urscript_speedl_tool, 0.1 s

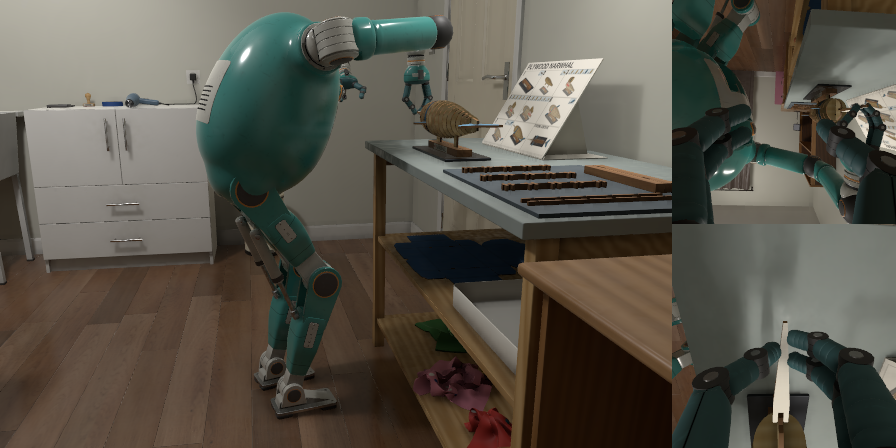R 279 103 2014, 6 100 1, 97 -6 24, 3, tips 0 -11 145, 12 10 146, -12 9 146. L 55 60 2193, 14 47 -87, 99 -1 15, 60, tips 0 39 146, 12 -38 147, -12 -38 146. Base. Camera 1017, 0 24 97, 100 1 0

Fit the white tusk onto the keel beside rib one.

speedl(in_tool([0.004, 0.001, 0.016, 0.00, 0.00, 0.00]), a=5) # right
rq_move(255) # right
set_thumb([0.000, 0.000, 0.000]) # right
set_index([0.000, 0.000, 0.000]) # right
set_middle([0.000, 0.000, 0.000]) # right
speedl(in_tool([0.000, 0.000, 0.000, 0.00, 0.00, 0.00]), a=5) # left
rq_move(134) # left
set_thumb([0.000, 0.000, 0.000]) # left
set_index([0.000, 0.000, 0.000]) # left
set_middle([0.000, 0.000, 0.000]) # left
set_base([0.000, 0.000, 0.00])
